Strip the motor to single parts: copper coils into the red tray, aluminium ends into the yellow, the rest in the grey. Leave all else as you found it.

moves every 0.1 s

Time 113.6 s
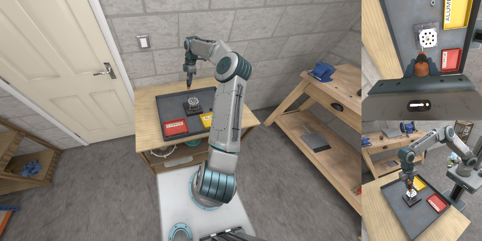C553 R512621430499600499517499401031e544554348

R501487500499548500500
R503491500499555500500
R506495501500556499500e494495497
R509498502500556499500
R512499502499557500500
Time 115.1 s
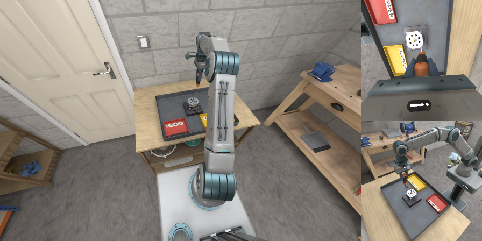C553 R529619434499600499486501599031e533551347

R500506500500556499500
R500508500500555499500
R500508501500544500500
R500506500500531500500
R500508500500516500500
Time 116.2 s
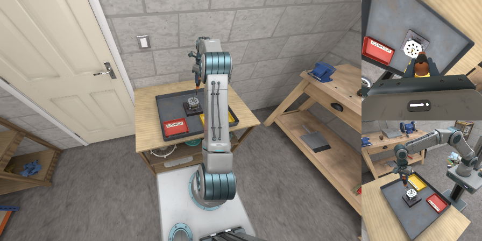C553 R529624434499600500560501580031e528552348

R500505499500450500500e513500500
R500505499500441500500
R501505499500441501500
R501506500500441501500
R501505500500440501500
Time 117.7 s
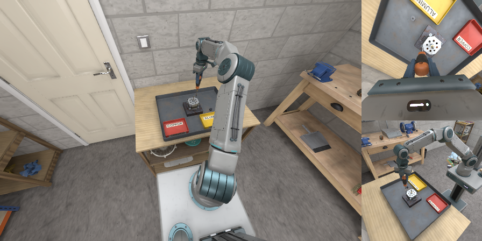C553 R529624434500600500454500411031e546555348

R499505501499440501500e513511504
R499505500499440501500e514511504
R500505500499440501500
R500505500499441501500
R499505500499441501500
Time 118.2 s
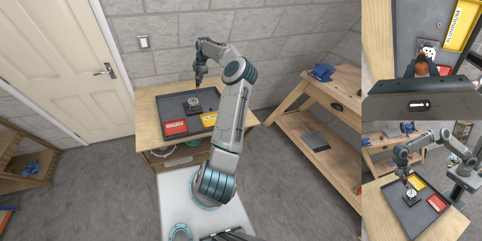C553 R529624435500600500558500419031e552559350

R499504499499446501500
R500498499499472501500
R500492499499504501500
R500491499499532500500
R501495499499550499500e493496499
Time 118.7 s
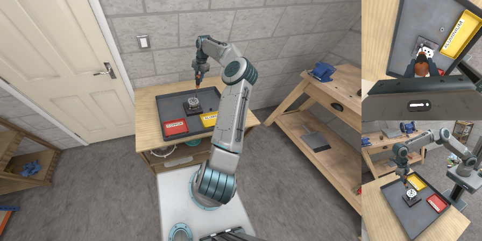C553 R529622434499600500561500421031e552559350

R501499500499558499500e494496498
R501500500499560500500
R501499499500559500500
R500499499500559499500
R500499499499559499500
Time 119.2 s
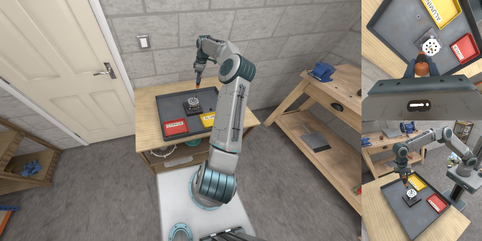C553 R529622434499600499455499411031e548556348

R500500499499559500500
R500500499500560500500
R500500499500560499500
R499499500499559499500e491497499
R499500500499559500500
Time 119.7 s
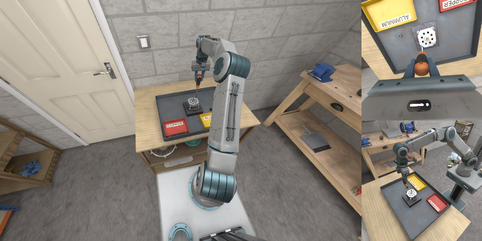C553 R529622434499600499400499502031e542553347

R500500499499559500500
R499499499500560499500
R499499500500560499500
R499500500500559500500
R500500501500559500500
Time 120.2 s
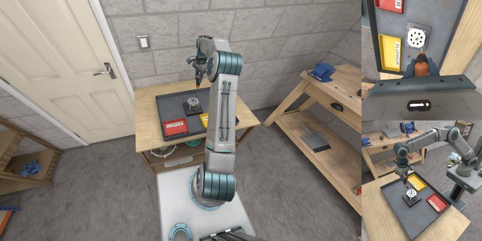C553 R529622434499600499449500586031e535551347

R500500501499559500500e491501501
R499500501499559499500
R500500501500558499500
R499500500500548500500
R500502500500535500500
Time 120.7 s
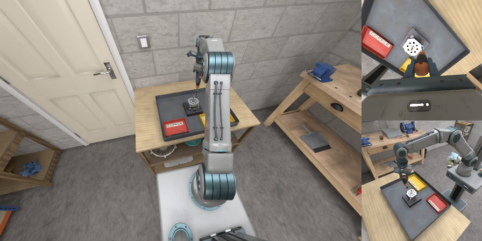C553 R528622434499600499554501584031e530551347

R500507500500519500500
R500510500
R500506499
R500504500
hold
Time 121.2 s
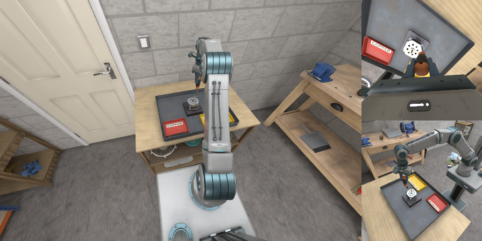C553 R528624434499600500563501578031e528552348

hold
hold
R500504499500475500500
R500504499500450500500e513501500
R500504499500442500500
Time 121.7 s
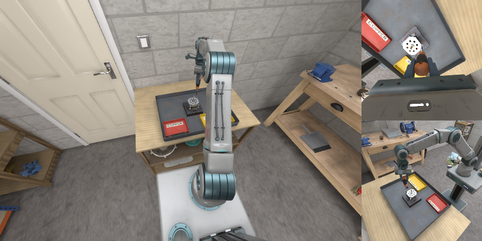C553 R528624434500600500522500598031e531551348

R501504499500441501500
R501504499500440501500
R501504500500440501500
R500504500500440501500
R500504500500440501500
